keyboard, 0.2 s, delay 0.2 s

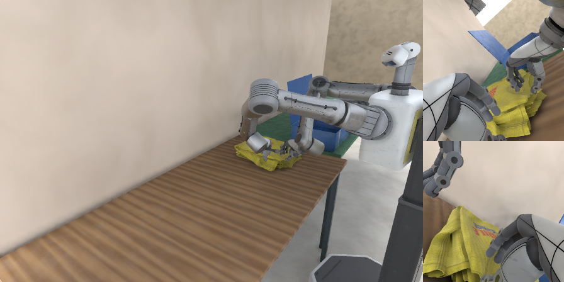R 400 654 1417, -19 87 46, -34 -50 80, 27, tips 15 29 135, 25 73 135, 6 72 135, -12 72 132. L 277 609 1322, 15 91 39, -31 42 -85, 30, tips 15 -28 134, 25 -74 135, 6 -74 136, -12 -74 131. Base. Camera 741, -1 36 93, 100 2 0

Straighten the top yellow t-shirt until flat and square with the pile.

R> a2 f3 w1 k1
